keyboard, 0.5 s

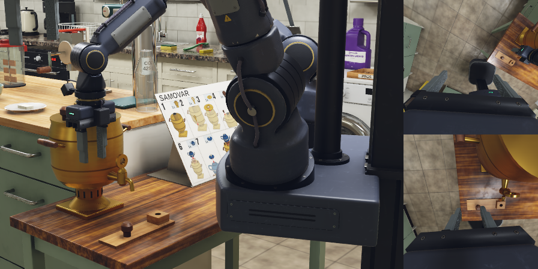R -252 369 1345, -1 100 0, 61 0 79, 44. L -289 75 1057, 0 100 0, 27 0 96, 110. Base. Camera 1289, 0 23 97, 100 0 0

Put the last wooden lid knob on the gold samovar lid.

R> d57 f88 s17 q45
